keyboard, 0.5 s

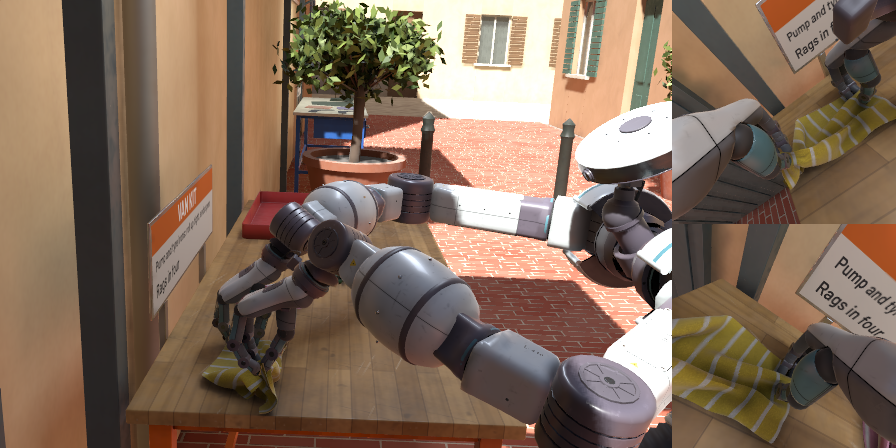R -159 586 1270, 8 100 0, -100 8 0, 15, tips 22 42 152, 30 75 154, 6 78 154. L -104 530 1063, -6 100 0, 99 6 -11, 0, tips 22 -52 151, 30 -70 154, 6 -68 153. Base. Camera 1459, 1 26 97, 100 -4 0

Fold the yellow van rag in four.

R> a2 f1 j1 x15 thumb 1 10 -3 index 0 -8 -2 middle 1 -5 0
